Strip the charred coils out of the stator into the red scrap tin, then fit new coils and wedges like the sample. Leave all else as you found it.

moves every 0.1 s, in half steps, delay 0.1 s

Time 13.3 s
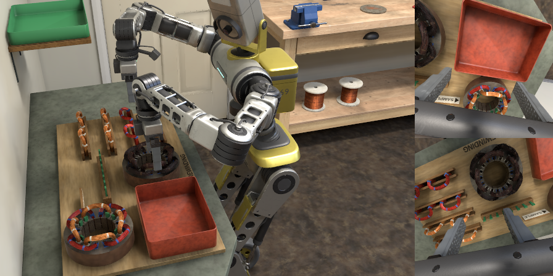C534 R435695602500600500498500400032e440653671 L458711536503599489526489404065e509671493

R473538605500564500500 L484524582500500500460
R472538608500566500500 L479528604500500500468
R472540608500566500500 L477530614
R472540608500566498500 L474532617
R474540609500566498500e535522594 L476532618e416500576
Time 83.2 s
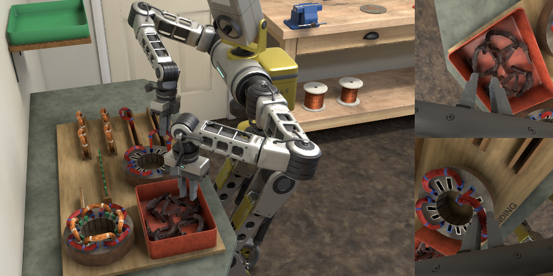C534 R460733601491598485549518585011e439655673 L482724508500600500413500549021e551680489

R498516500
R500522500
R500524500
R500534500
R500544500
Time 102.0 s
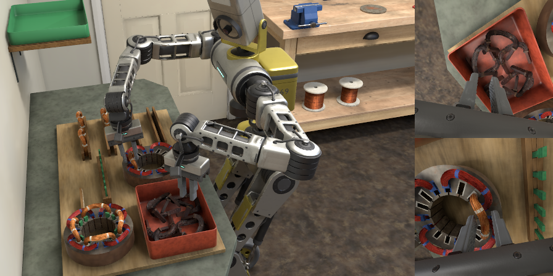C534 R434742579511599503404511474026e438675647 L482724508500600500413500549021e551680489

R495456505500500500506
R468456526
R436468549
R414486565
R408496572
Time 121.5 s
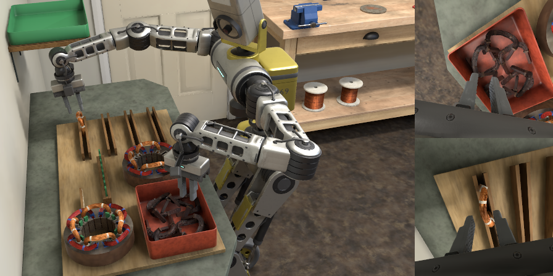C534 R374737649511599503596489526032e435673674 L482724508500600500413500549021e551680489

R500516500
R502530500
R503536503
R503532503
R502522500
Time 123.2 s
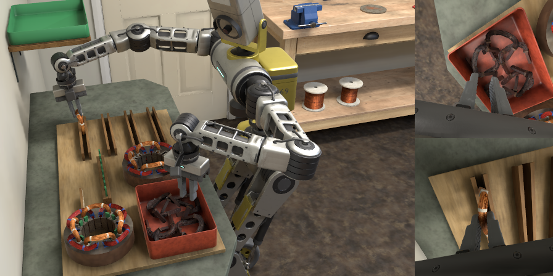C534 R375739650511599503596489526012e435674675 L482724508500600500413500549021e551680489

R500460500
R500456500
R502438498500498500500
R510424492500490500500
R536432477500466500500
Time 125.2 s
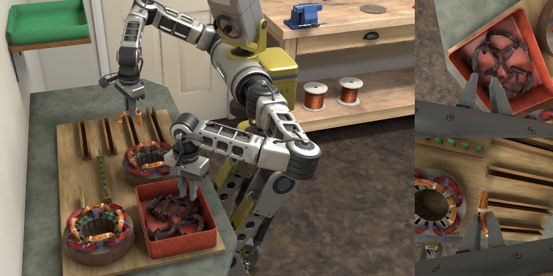C534 R435718608491599508427488568012e441651674 L482724508500600500413500549021e551680489

R578500446500422500500
R578500446500422498500
R578500446500424498500
R576502445500424500500
R570520450500430500500
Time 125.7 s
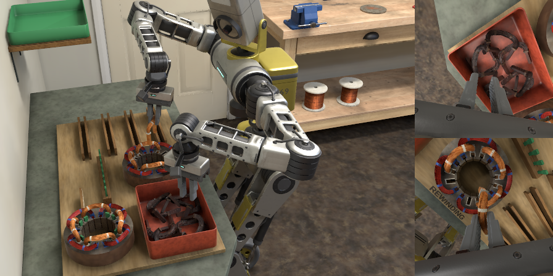C534 R456719593488599501401488502012e441651660 L482724508500600500413500549021e551680489

R559538458500442500500
R534548475500464500500e500520463
R515546489498486498500e498518481
R504528499
R500510502500500500500
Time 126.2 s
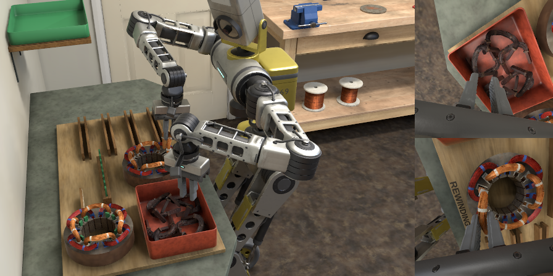C534 R465729587489599497404489474012e441656652 L482724508500600500413500549021e551680489

hold
R500498500
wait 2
R498508500
R498516500500500498500
R498522500
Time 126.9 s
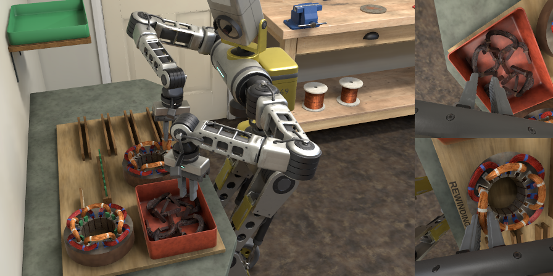C534 R465731587490599497404489474012e441657652 L482724508500600500413500549021e551680489

R500524500
R500536500
R500544500
R500542500
R500530500
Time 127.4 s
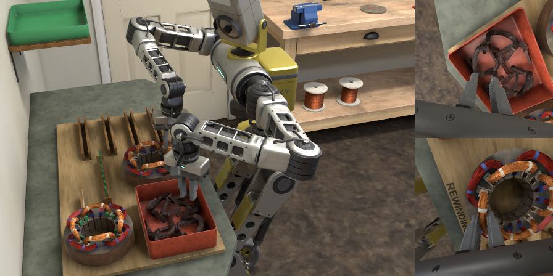C534 R464740587490599498404490474012e440663650 L482724508500600500413500549021e551680489

R500516500
hold
hold
hold
R500500500500500500514
hold
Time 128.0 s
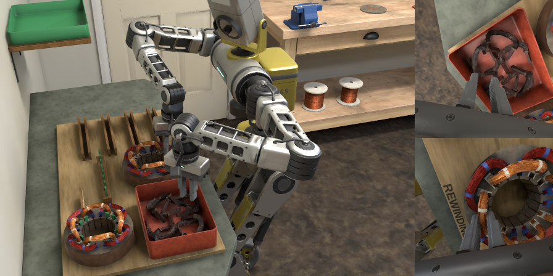C534 R464742587490599497404490474012e440664649 L482724508500600500413500549021e551680489

hold
hold
R500486500
R500464500
R481452504500514500495
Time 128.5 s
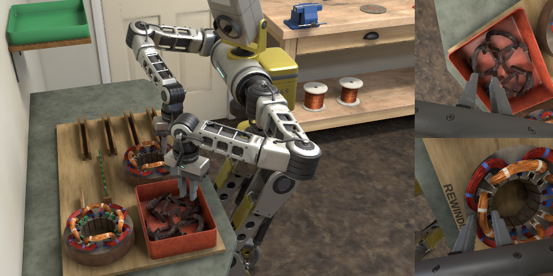C534 R464740587490599497404490474026e440662650 L482724508500600500413500549021e551680489

R449454509500536498500
R419466515501558496500
R404484518499570494500
R398498518499574496500
R396502518499576496500
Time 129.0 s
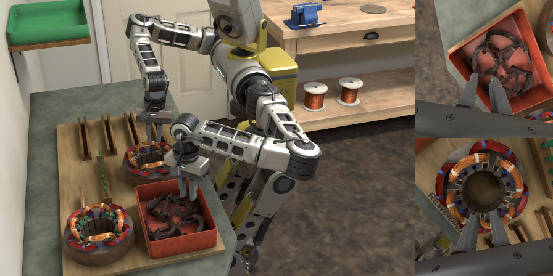C534 R447732590493600501402493518021e438660659 L482724508500600500413500549021e551680489

R396500518499576496500
R394500517497574497500e497504512
R394500515497574497500e497508503
R394500515497576497500
R402512515497570497500
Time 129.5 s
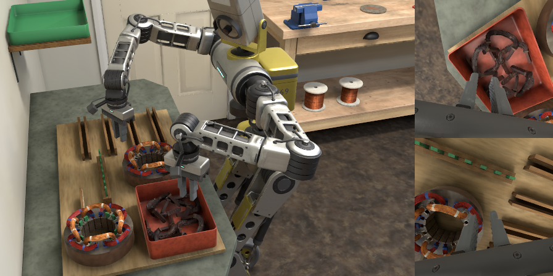C534 R415732595499600502443498582021e437664662 L482724508500600500413500549021e551680489

R413530513498562500500
R439544509498546502500
R470548504498522502500
R492538500500506502500
R498518498
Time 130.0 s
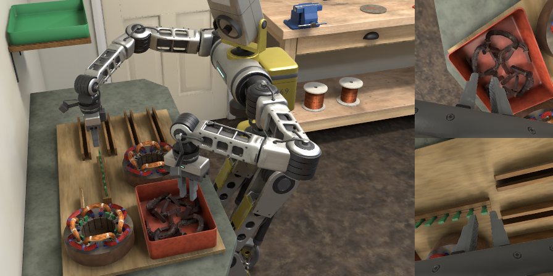C534 R402742597500600500474500597021e436671659 L482724508500600500413500549021e551680489

hold
hold
hold
R500500500
R500508500
R500522500
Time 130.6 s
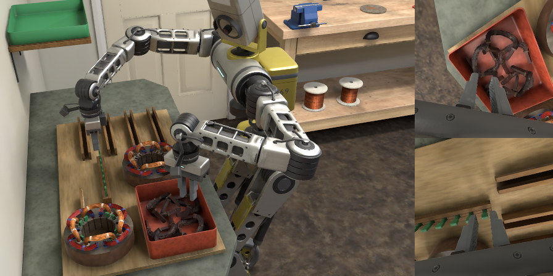C534 R402743597500600500474500597021e436672659 L482724508500600500413500549021e551680489

R498528500
R500518500
R500506500
hold
R500500500500500500479
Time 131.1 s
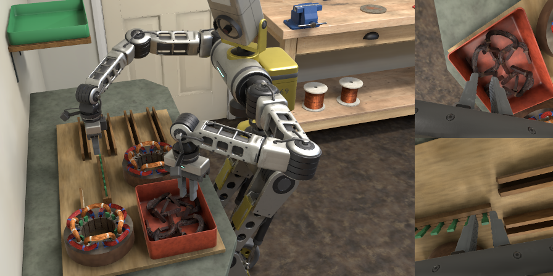C534 R402747597500600500474500597021e436674658 L482724508500600500413500549021e551680489

hold
hold
hold
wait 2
R500488500
R500476500
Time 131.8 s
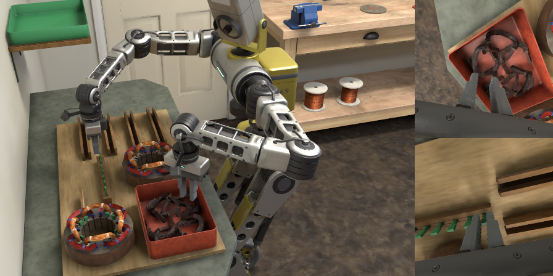C534 R402745597500600500474500597011e436674658 L482724508500600500413500549021e551680489

R500468500
R500470500
R500464500
R500456500
R500436500
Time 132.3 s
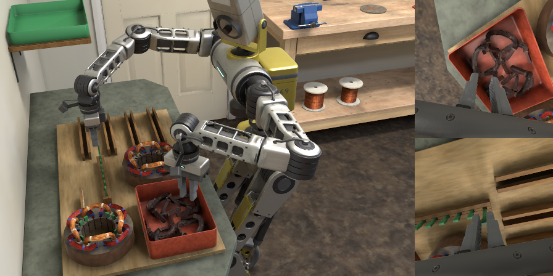C534 R402736597500600500474500597011e436669659 L482724508500600500413500549021e551680489

R506418501500496498500
R535418498500480498500
R568432497500462500500
R595460495500448500500
R610486494500440498500e508470526
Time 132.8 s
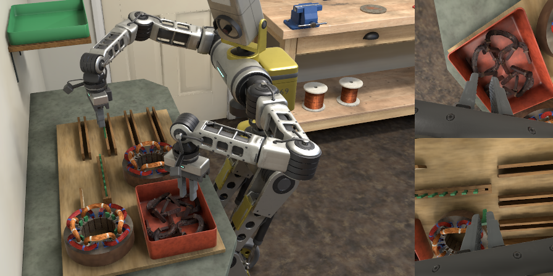C534 R414718596499600500451500587011e438658664 L482724508500600500413500549021e551680489

R616502493500436498500e507480516
R616502493500436500500
R616504493500436500500
R610510492500438498500
R586536492500452498500
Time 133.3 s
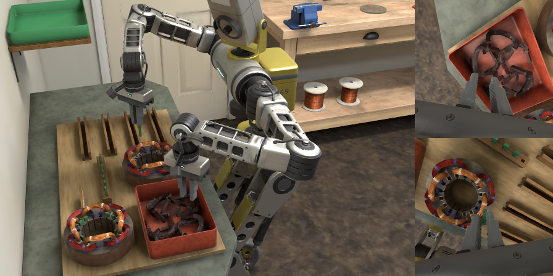C534 R447720594499600500409499541011e440655666 L482724508500600500413500549021e551680489

R556560496500470498500
R527562498500486498500
R508550500
R500526498
R500508500
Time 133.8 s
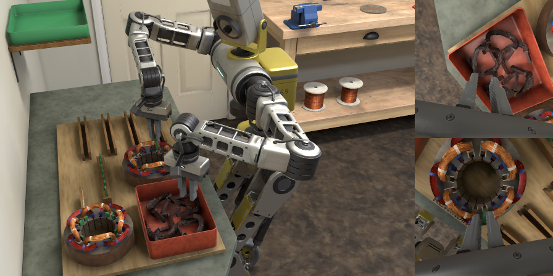C534 R453732594500600501405500532011e438661662 L482724508500600500413500549021e551680489

hold
hold
R498508500498500502500
R500518500
R500524500
R500528500
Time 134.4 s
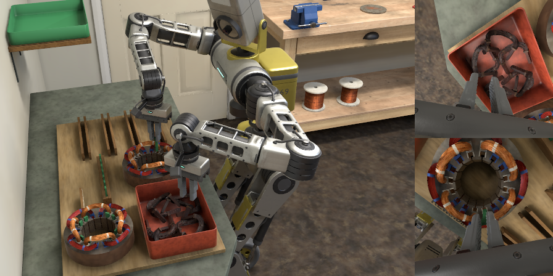C534 R453735594500600499405500532011e437662662 L482724508500600500413500549021e551680489

R500536500
R500540500
R500536500
R500528500
R500516500
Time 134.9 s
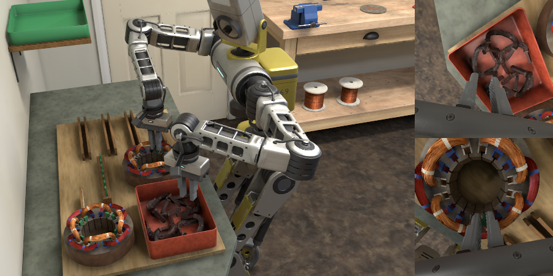C534 R453743594500600499405500532011e436667661 L482724508500600500413500549021e551680489

hold
hold
R500500500500498500510
R500500500500498500505
hold
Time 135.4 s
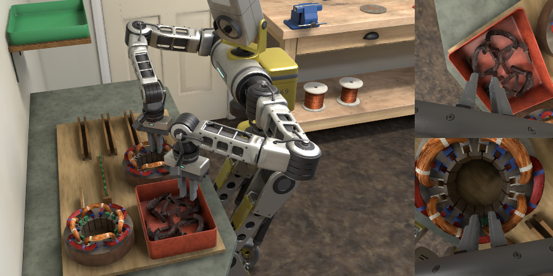C534 R453745594500600499405500531016e436667661 L482724508500600500413500549021e551680489

hold
R500496500
R500476500
R496448499500502500500e506466510
R480424498500512500500
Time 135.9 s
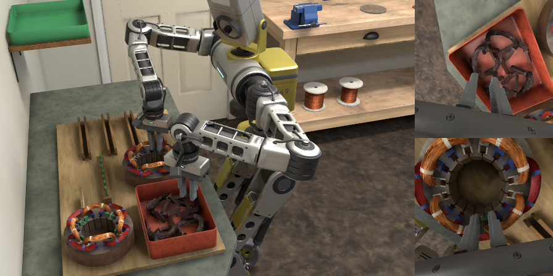C534 R452739594500600499405500532016e437664662 L482724508500600500413500549021e551680489

R456414496500526500505
R419440494500546500500
R392474490500564498500
R377496491500572498500
R373502490500572500500
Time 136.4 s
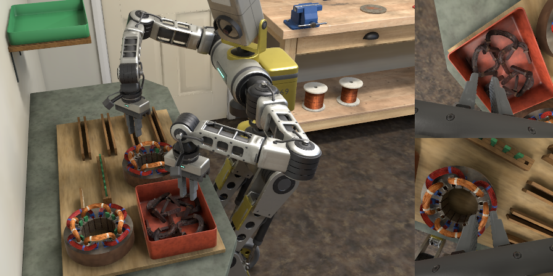C534 R427727592500600499434501575021e438660663 L482724508500600500413500549021e551680489

R373506490502572502500
R381516490502568500500
R413544493500550500500
R450568495500528502500
R480570498500512502500
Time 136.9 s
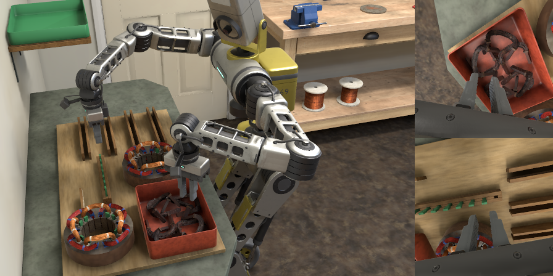C534 R404735590501600500472500596021e437669653 L482724508500600500413500549021e551680488

R494556499
R500532500500500502500
R500510500
hold
hold
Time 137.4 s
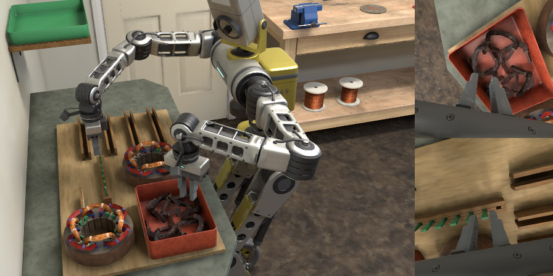C534 R404742590500600500474500596021e437673653 L482724508500600500413500549021e551680489

R500516500
R498528500
R500524500
R500510500
R500504500
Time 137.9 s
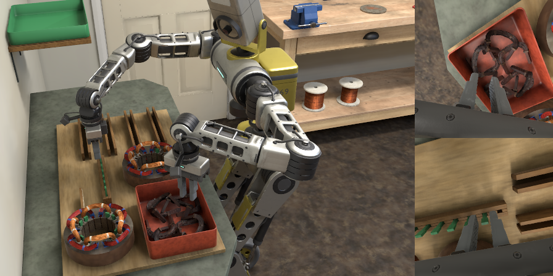C534 R404747590500600500474500596021e437676652 L482724508500600500413500549021e551680489

hold
hold
R500500500500500500479
hold
hold
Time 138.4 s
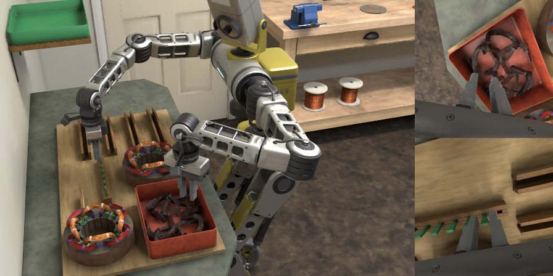C534 R403747590500600500474500596011e437676652 L482724508500600500413500549021e551680489

hold
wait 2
R500486500
R500474500
R500466500
R500466500
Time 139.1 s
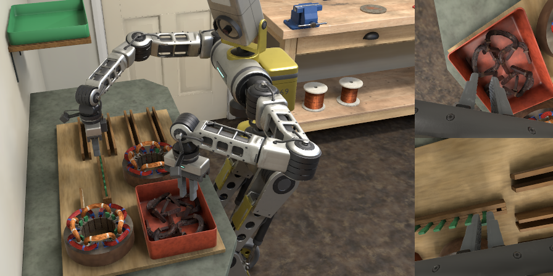C534 R403742590500600500474500596011e437673653 L482724508500600500413500549021e551680489

R500458500
R502448500
R514426501500496500500e506452510
R533414501500490500500
R569434501500478500500
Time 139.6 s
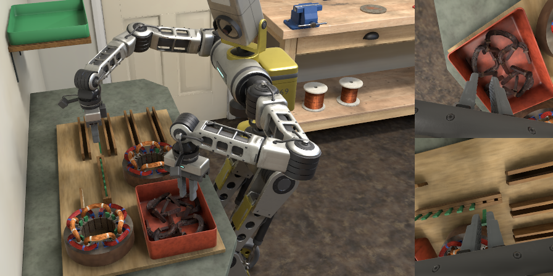C534 R408724590499600499469500595011e438663655 L482724508500600500413500549021e551680489

R604470503500468498500
R620490504502462498500
R622498505502460498500
R624500503500460500500
R622506503500460498500
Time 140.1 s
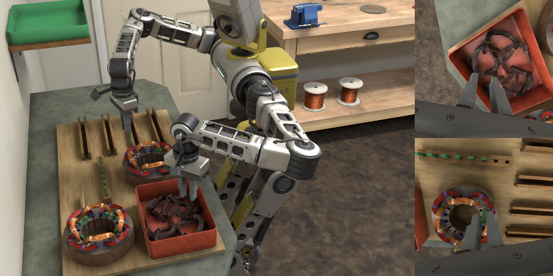C534 R440721591499600500437499578011e439656662 L482724508500600500413500549021e551680489

R610522502500464498500
R592540502500472498500e502502484
R557548502498484500500
R522546501498492500500
R504530499
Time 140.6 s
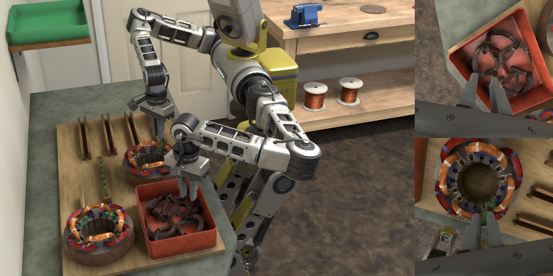C534 R456731592499600500425500566011e439657659 L482724508500600500413500549021e551680489

hold
hold
hold
R498508500
R498516500
R500520500
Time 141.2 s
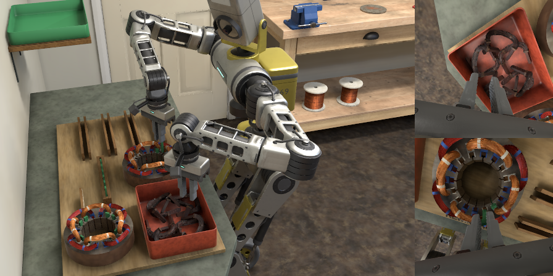C534 R456734591500600500424500565011e439659659 L482724508500600500413500549021e551680489

R500522500
R500530500
R500536502
R500532500
R500526500
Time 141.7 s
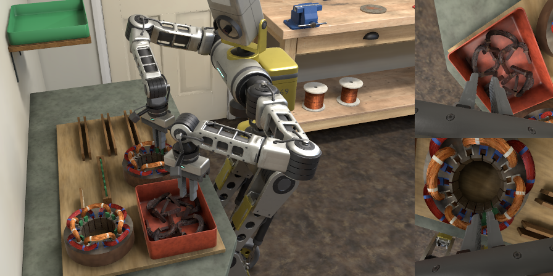C534 R456741592500600500424500565011e438663657 L482724508500600500413500549021e551680489

R498514500
R500504500
hold
hold
R500500500500500500510
R500500500500500500505
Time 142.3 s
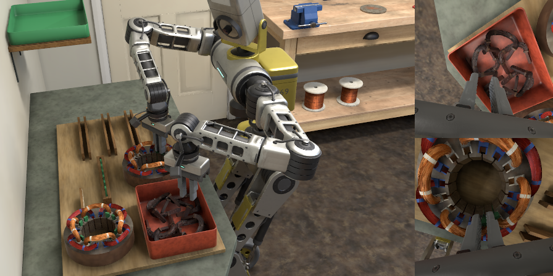C534 R456743592500600500424500565012e438664657 L482724508500600500413500549021e551680489

hold
hold
R498486500
R498464500500502500500
R476452497500510500505
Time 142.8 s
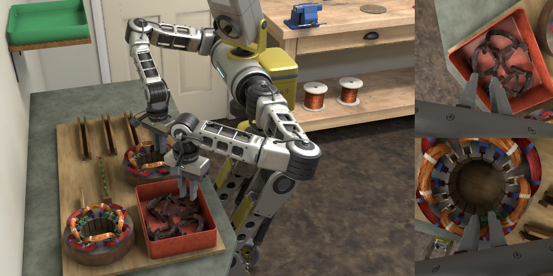C534 R456740591500600499425500566016e438662658 L482724508500600500413500549021e551680489

R439454490502522500500
R405468483500532500500
R389484482500540500500
R381496482500544500500
R380502479500544500500
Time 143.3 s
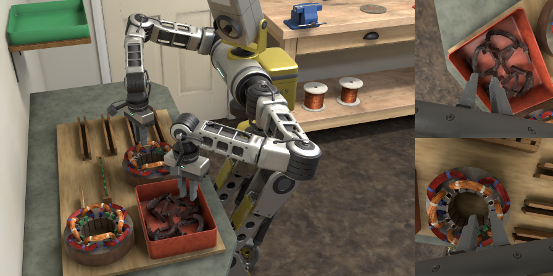C534 R435733588500600500444500583021e438662658 L482724508500600500413500549021e551680489

R385512481500540500500
R397526483500536502500
R425538487500526502500
R463546492500514502500
R488540497
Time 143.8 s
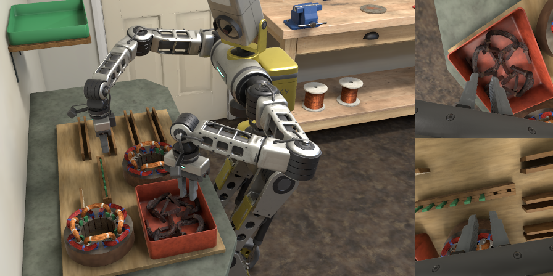C534 R409740584501600500473500596021e438671649 L482724508500600500413500549021e551680489

hold
R498504500
hold
hold
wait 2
R502500498
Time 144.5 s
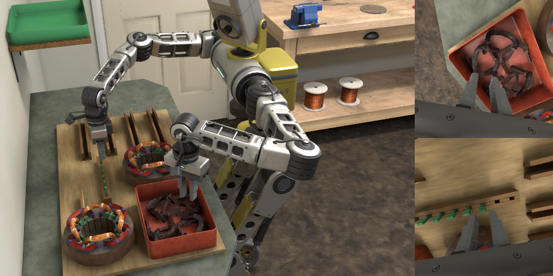C534 R409742584500600500473500596021e438673649 L482724508500600500413500549021e551680489

hold
hold
hold
R500516500
R498530500
R498526500
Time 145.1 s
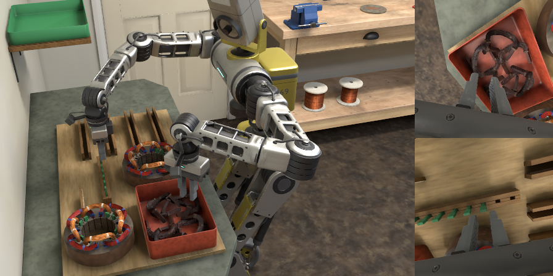C534 R409745584500600500473500596021e438675648 L482724508500600500413500549021e551680489

R500510500
hold
hold
hold
R500500500500500498479
hold
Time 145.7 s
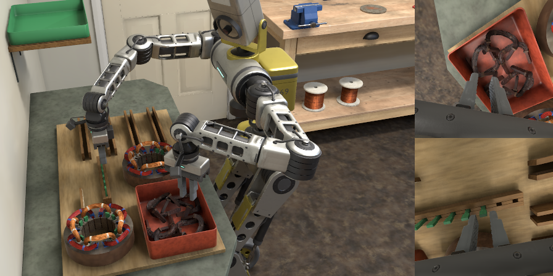C534 R409747584500600500474500596015e438675648 L482724508500600500413500549021e551680489

R500500500
hold
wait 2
R500488500
R500476500
R500468500
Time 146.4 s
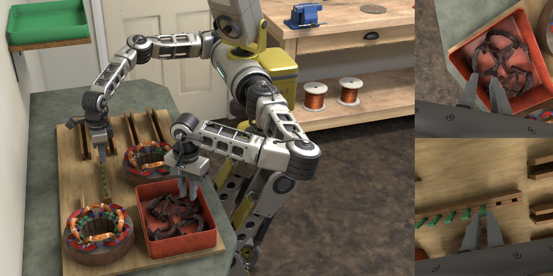C534 R409744584500600500473500596011e438674648 L482724508500600500413500549021e551680489

R500466500
R500462500e504472501
R500454500
R500430500
R504410499500498500500
